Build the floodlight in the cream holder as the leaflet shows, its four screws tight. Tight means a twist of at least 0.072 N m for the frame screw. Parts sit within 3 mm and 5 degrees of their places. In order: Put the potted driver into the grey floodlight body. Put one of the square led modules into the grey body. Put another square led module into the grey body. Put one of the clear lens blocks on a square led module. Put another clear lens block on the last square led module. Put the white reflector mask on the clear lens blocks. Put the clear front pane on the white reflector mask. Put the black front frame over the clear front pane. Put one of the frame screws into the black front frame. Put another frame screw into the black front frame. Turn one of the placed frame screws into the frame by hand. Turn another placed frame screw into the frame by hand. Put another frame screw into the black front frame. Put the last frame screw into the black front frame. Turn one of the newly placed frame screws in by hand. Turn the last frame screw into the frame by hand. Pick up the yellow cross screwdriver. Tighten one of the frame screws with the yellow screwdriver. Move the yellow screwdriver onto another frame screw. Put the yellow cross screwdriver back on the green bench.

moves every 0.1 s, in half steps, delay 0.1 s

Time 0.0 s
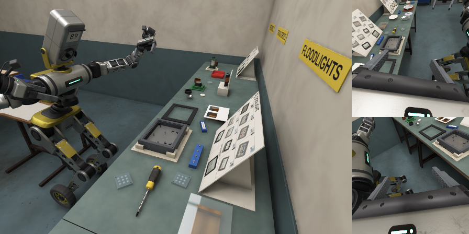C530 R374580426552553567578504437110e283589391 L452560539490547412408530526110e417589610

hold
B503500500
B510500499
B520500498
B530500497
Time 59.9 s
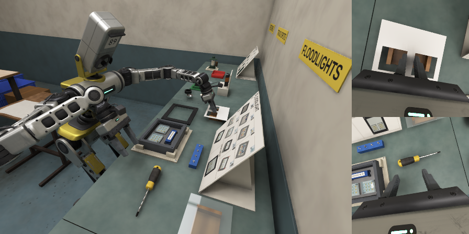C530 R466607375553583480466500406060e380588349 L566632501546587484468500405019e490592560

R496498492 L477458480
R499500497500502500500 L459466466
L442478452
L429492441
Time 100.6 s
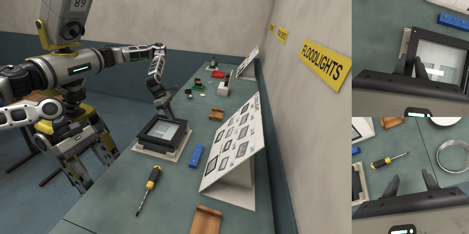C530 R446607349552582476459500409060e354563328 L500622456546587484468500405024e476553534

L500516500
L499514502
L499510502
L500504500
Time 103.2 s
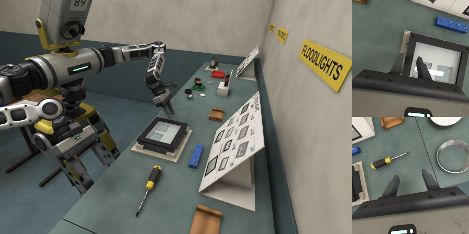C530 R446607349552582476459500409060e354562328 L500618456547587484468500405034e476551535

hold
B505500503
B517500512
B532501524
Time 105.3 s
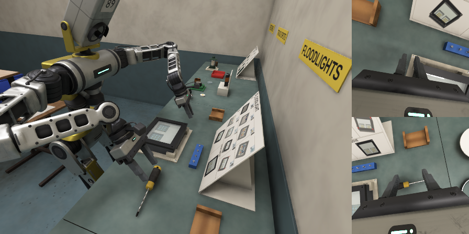C530 R486607351555582484472500404060e397562317 L526619458542590492473504404020e493550531

L512508430513524519500
L512508430513526519500
L511508432510526520500
L513508433508524520500
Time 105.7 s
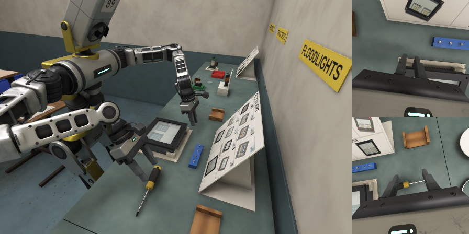C530 R486607351555582484472500404060e397562317 L529621443527596495454508411020e499551514

L513508433508526520500
L511508432507526519500
L511508439505524518500
L511506447505520516500
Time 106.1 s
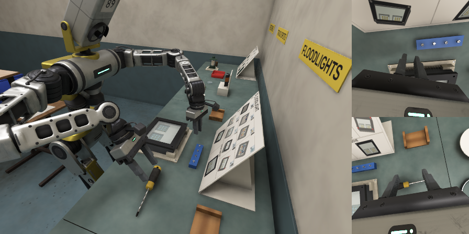C530 R486607351555582484472500404060e397562317 L532623427510599497437504422020e501554495

L508504463503514509500
L505502477501510504500
L503502490
hold
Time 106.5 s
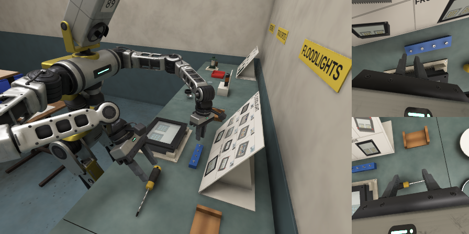C530 R486607351555582484472500404060e397562317 L533624418500600499428500431020e499558481

L502500501
hold
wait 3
L498498499
hold
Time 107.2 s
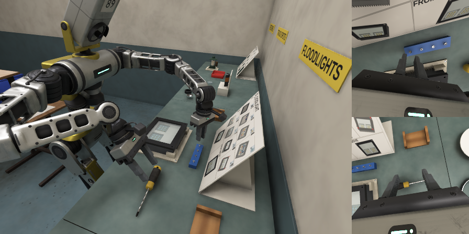C530 R486607351555582484472500404060e397562317 L533624418501600499428500431020e499558482

hold
hold
L500508500502500501500
L500516500
L500528500
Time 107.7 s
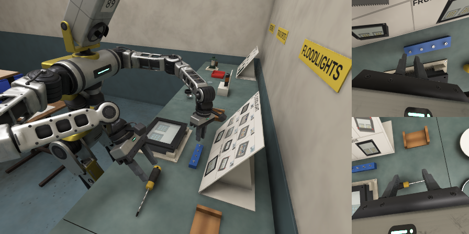C530 R486607351555582484472500404060e397562317 L533625418501600500428500431020e499558481

L500536500
L500538500
L500532500
L500520500
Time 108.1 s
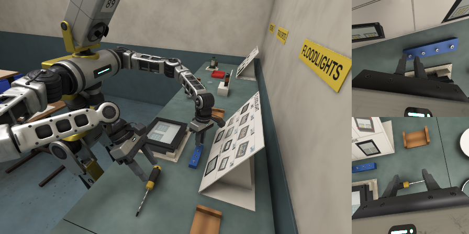C530 R486607351555582484472500404060e397562317 L533633418501600500428500431020e499563480

L500512500
hold
hold
hold
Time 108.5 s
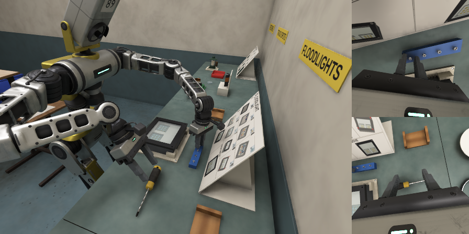C530 R486607351555582484472500404060e397562317 L533635418501600500428500431020e499564480

hold
hold
L500500500499500502480
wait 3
R503502503499498502500 L500496500
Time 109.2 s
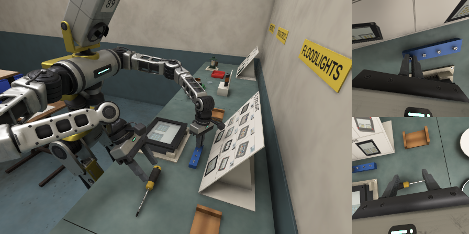C530 R486607351555582484472500404060e397562317 L533635418500600500428500431008e499564480

R509504511501496504500 L500488500
R522510524499494510493 L500482500
R536516537499488516500 L500482500500500500500
R547522549499484523493 L494480504
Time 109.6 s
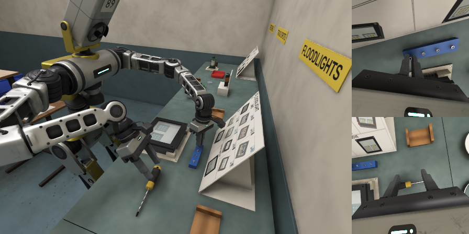C530 R489608355551585486476498403053e402564318 L533632418500600500428500431008e499563480

R553526557498482525493 L486472512500502500500
R558526563498480527493 L472466527500504500500
R558526563498478527493 L457466543500506500500
R558526563500478527493 L442470555502508501500e507464576
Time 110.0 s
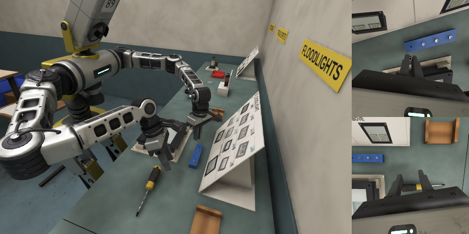C530 R502614367535593491492493401039e425567324 L528626422501600500426500432008e500558486

R556524560500480525493 L434474561501510503500e503466577
R554524560503480524493 L429478565501512503500
R556526560503478524493 L425480568501512503500
R555522558503480522493 L424484568499510502500
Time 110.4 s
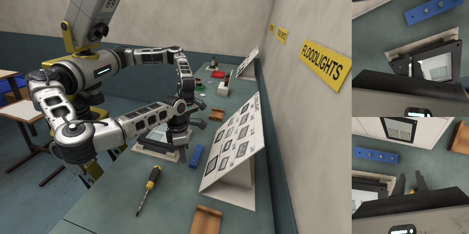C530 R514620381516599496509495401025e445569337 L514620436501600500421500439008e501551503

R550520554504482520500 L424492568499510502500
R540516540503486516500 L422496567502510501500
R526512525501490511500 L422498565502510501500
R513506513501494504500 L425502562501510503500
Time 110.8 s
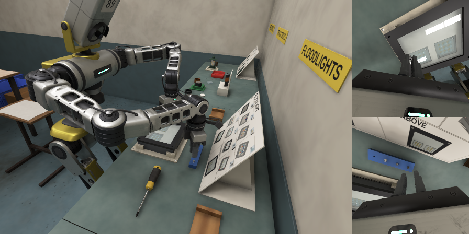C530 R524624392502600500522499403020e459570355 L497618451501600500417501445008e498549520

L430504560501510503500e478496548
L442506549502508501500
L460508533500506500500
L477510520
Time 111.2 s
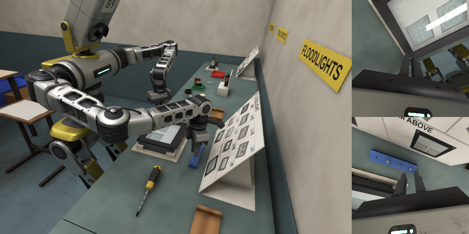C530 R525624393501600500524500403020e461570358 L483619462501600500413501451008e493549531

L489510509
hold
L500504500
hold
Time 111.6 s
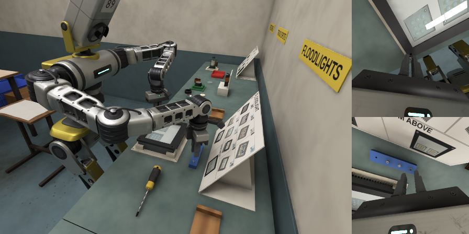C530 R525624393501600500524500403020e461570358 L481620464500600500413500451008e492550534

hold
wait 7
R497500501
hold
hold
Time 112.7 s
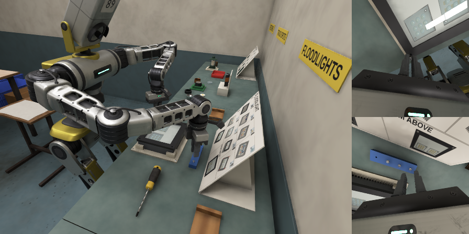C530 R524624393501600500524500403020e461570358 L481621464500600500413500451008e492550533

hold
R500508500 L500502500
R500516500499500502500 L498506499
R500528500 L498512499
R497536501 L500514500
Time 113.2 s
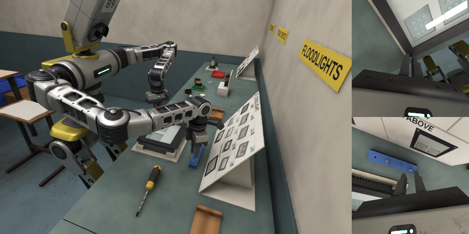C530 R524627393500600500524500403020e461571358 L480622464500600500413500451008e492551533

R497536501 L500514500
R500530500 L500514500
R500520500 L500510500
R500510500 L498506499
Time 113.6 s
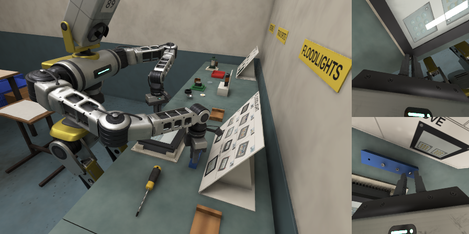C530 R524634393500600500524500403020e461574359 L480625464500600500413500451008e493552533

hold
hold
hold
R500500500
hold
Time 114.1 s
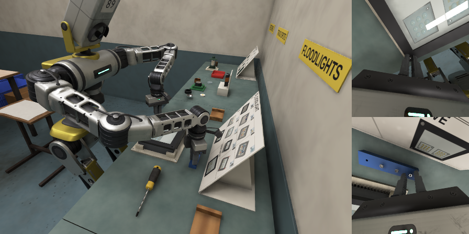C530 R524635393500600499524500403020e461574359 L481625464501600500413500451008e493553533

hold
R500500500500500500480
hold
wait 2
R500496500
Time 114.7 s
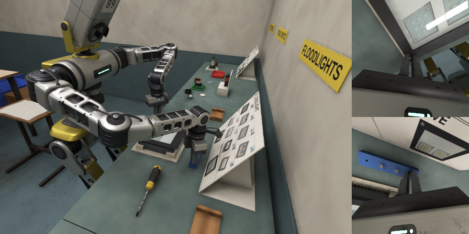C530 R524635393500600499524500403008e461574359 L481625464501600500413500451008e493553533

R500488500
R500482500
R500480500
R497478501500498500500
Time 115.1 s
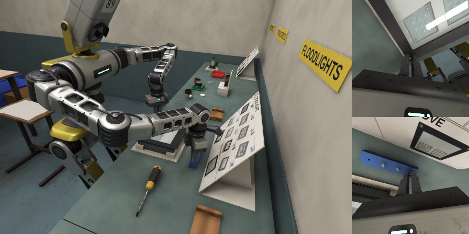C530 R524632393500600500524500403008e461574359 L481625464501600500413500451008e493553533

R492472504500492500500
R487472506502484501500
R482476509502476501500
R477480512500470500500
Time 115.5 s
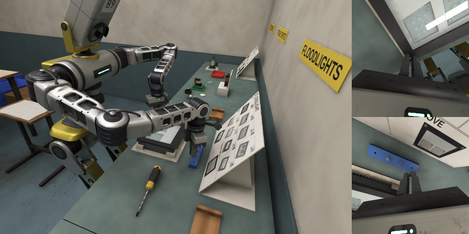C530 R522627394500600500533500406008e461571357 L481625464501600500413500451008e493553533

R474486515500466500500
R472490514499464502500
R472490514499464502500
R472490514500464500500
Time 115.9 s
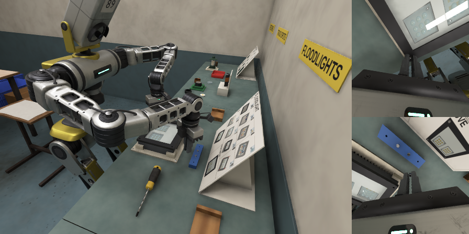C530 R517624397500600500556500417008e459570354 L481625464501600500413500451008e493553533

R474490515500464500500
R474490515500466500500
R474490515500466500500
R473490512500464500500
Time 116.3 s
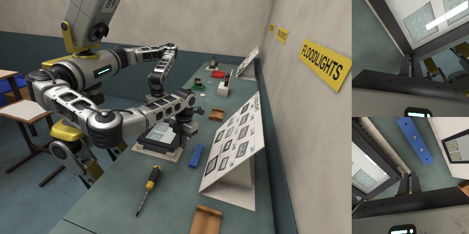C530 R511621400500600500577500436008e458569352 L481625464501600500413500451008e493553533

R472490514499464502500
R474492515501464503500
R474494515502466501500
R478498510500472500500
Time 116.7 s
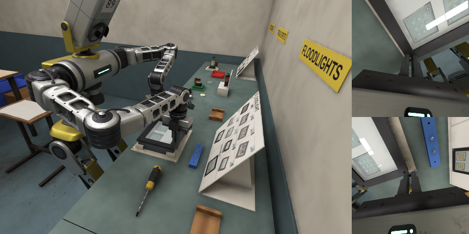C530 R505619403500600500591500459008e457568350 L481625464501600500413500451008e493553533

R485502508500480500500
R492506506500488500500
R495508503
R498506499
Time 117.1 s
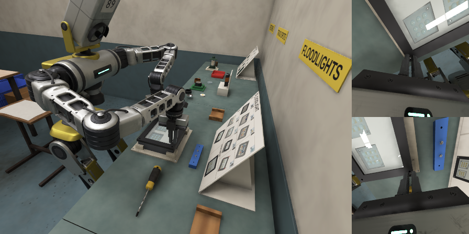C530 R502620405500600500596500472008e456568349 L481625464501600500413500451008e493553533

R500502500
hold
hold
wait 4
R498502499
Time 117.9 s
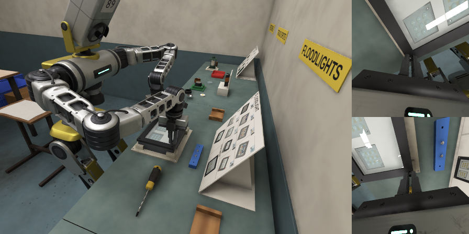C530 R502621405500600500596500472008e456569349 L481625464501600500413501451008e493552533

R499506497
R497512497
R496516499
R498516499
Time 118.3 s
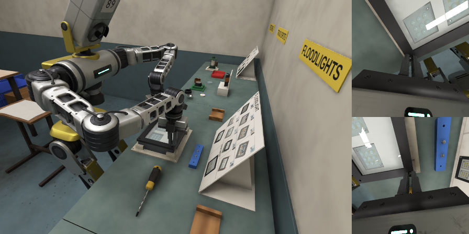C530 R501622404500600500596500472008e456569349 L481625464501600500413500451008e493552533

R500514500
R500512500
R500508500
hold
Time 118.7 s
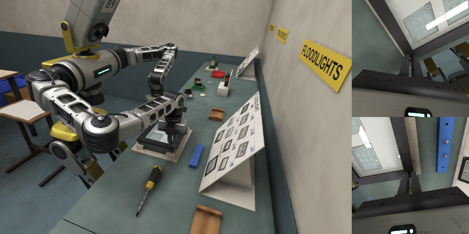C530 R501625404500600500596500472008e455571349 L481625464501600500413500451008e493552533

R498500499
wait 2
R498500499500544500500 L497500501501546503500
R498500499500590500500 L497500501501592503500e501494498
R498500499500606500500 L498500499500606500500
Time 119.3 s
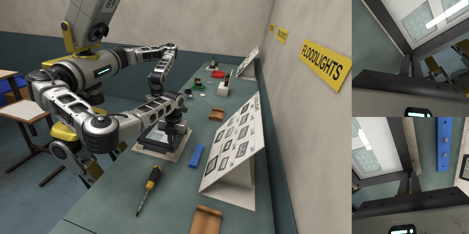C530 R501625405500600500591500459008e455571349 L481625464500600500407500464008e493552533

R500500500500606500500 L498500499500608500500e501488496
R500500500499606502500 L497500501502608501500
R501500498500606500500 L497500501501608503500
R501500498500606500500 L497500501499608502500
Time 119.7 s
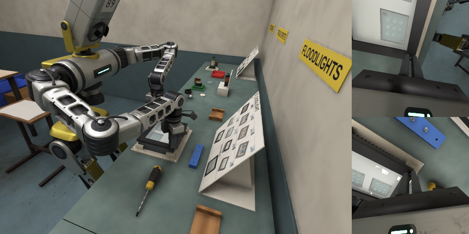C530 R501625405500600500533500406008e455573349 L481625464501600500410501543008e493550532

R501500498500606500500 L496500501499608502500e499492496
R501500498498606499500 L496500501502608501500
R501500496498606499500 L496500501502608501500
R499500496500606500500 L496500501501608503500
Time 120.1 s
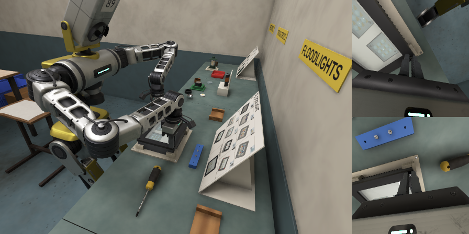C530 R501625405500600500455500411008e455576350 L481625464501600500469500595008e493549532

R499500496500606500500 L495500503501608503500e499490496
R499500496497606501500e499506502 L495500503501608503500
R499500496497606501500 L495500503502608501500
R499500496497608501500 L497500503502608501500
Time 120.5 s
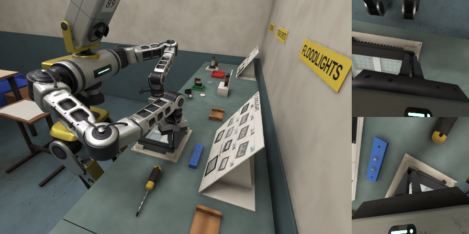C530 R501626405500600501402500481008e454579351 L481625464500600499557500582008e493547531

R497500495498600499500 L497500503502608501500
R497500495498562499500 L497500503502608501500
L497500503502600501500e500490494
L497500503502562501500
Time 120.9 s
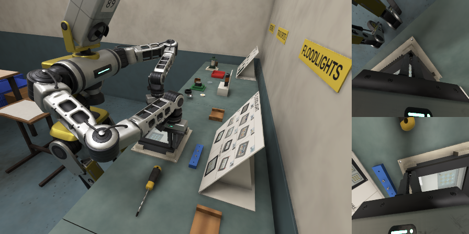C530 R502626405501600500407501537008e454581351 L481625463500600499597500524008e493547531

R497500495499500502500 L497500503502522501500
hold
hold
R497500495497500501510 L497498503502502501510
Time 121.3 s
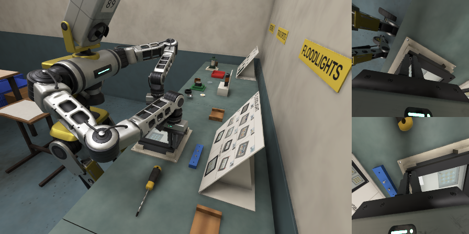C530 R502626405500600501408500539008e454581351 L481625463500600499600500497008e493546531

R497500495497498501507 L497498503502502501507
hold
L502500501
R499500502500500500500 L502502501
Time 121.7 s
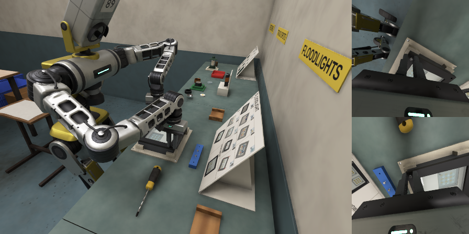C530 R501626404500600500408500538015e454581351 L480625464500600500600500496015e493546531

R499502502 L501502498
R501502503500476500500 L501502498500476500500
R502502501500434500500 L501502498500434500500
R500500500500406500500 L500500500500406500500
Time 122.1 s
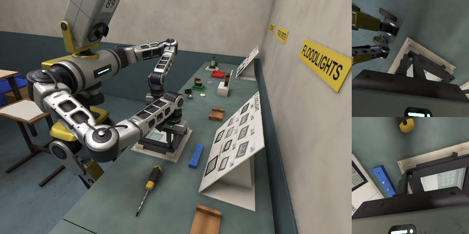C530 R501626405500600500405500531015e454581351 L480626464500600500600500504015e493546530

R500500500500398500500 L500500500500400500500e500502500
R500500500500396500500 L500500500500398500500
R500500500500396500500 L502500501500398500500
R500500500500398500500 L500500500500398500500
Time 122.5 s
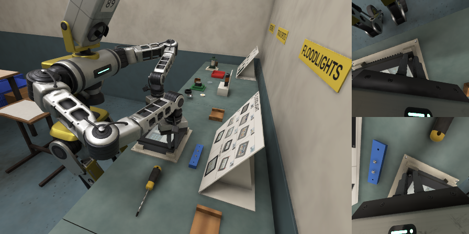C530 R501626405500600500414500449015e455577350 L480626464500600500564500577015e493548531

R500500500500398500500 L500500500500398500500e500500500
R500498500500396500500 L500500500500398500500
R500500500500396500500 L500500500500398500500
R500500500500398500500 L500500500500398500500
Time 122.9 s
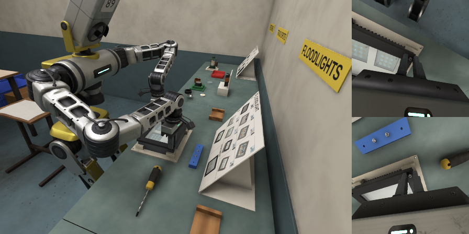C530 R501626405500600500466500406015e455575350 L480626464500600500501500600015e493549531

R500500500500398500500 L500500500500398500500
R500500500500396500500 L500500500500398500500e499504502
R500500500500396500500 L500500500500398500500
R500500500500396500500 L500500500500400500500
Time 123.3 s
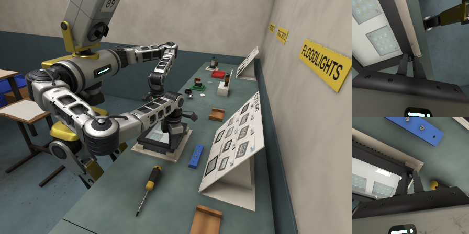C530 R501626405500600500543500410015e455572349 L481626464500600500430500571015e493551532

R500500500500396500500 L500500500500400500500e500502500
R500500500499398502500 L500500500500398500500
R500500500500398500500 L500500500500398500500
R500500500500396500500 L500500500500398500500
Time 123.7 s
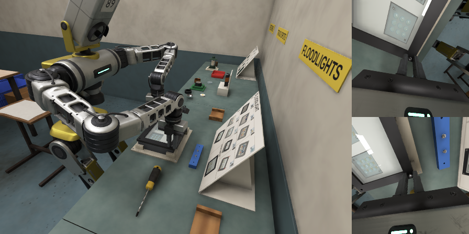C530 R501626405500600500594500467015e456570349 L481626464500600500400500502015e493552532

R500500500500396500500 L500500500501398498500e501504498
R500500500500398500500 L500500500502398501500
R500498500500398500500 L500500500500398500500
R500500500499396502500 L500500500500398500500e499504502
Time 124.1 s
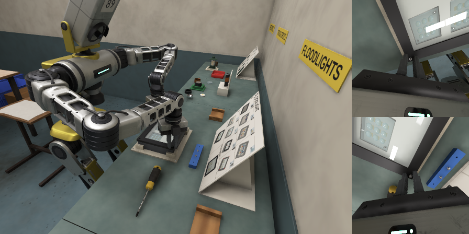C530 R501626405500600500590500544015e456569349 L480626464500600500428500431015e493553532

R500500500499396502500 L500500500500398500500
R500500500500396500500 L500500500501398498500
R500500500500396500500 L500500500501398498500
R500500500500398500500 L500500500500398500500e500502500
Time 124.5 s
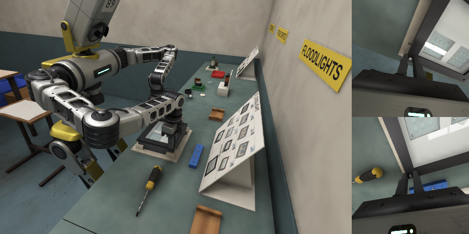C530 R501626405500600500531500595015e456567349 L481626464500600500498500400015e493555533

R500500500500398500500 L500500500500398500500
R500500500500420500500 L500500500500422500500
R500500500500462500500 L498502499500464500500
L500500500
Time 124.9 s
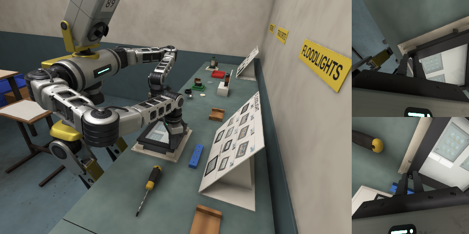C530 R501626405500600500461500592015e456566349 L480626464500600500563500423015e493556533

L500500500
hold
R500500500499500502485 L500500500500500500485
hold
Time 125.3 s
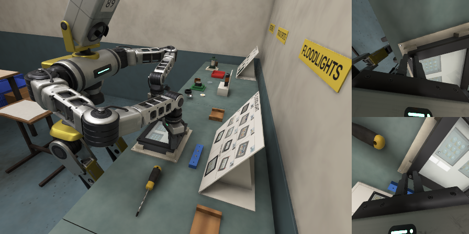C530 R501626405500600500457500590014e456565349 L480626464500600500566500425014e493556533

R500500500500500500500
hold
R500500500500524500500 L500500500499524502500
R500500500500566500500 L500500500499564502500
R500500500500594500500 L500500500500592500500e501488496
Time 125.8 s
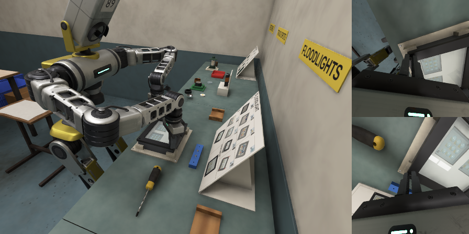C530 R501626405500600500464500593008e456566349 L481626464500600500560500420008e493556533

R500500500500602500500 L500500500500600500500
R500500500500602500500 L500500500500602500500
R501500498500602500500 L500500500500602500500
R501500498500604500500 L500500500500602500500e501492498
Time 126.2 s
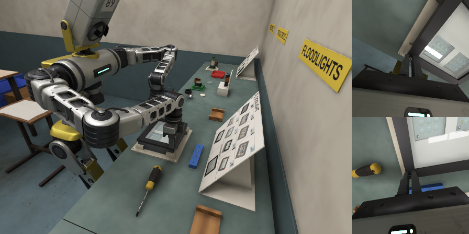C530 R501626405500600500537500593008e456567349 L480626464500600500491500400008e493555533

R501500498500604500500 L500500500500602500500
R501500498498604499500 L500500500500602500500
R499500497498604499500 L500500500500602500500e501490498
R499500497500602500500 L498500499500602500500
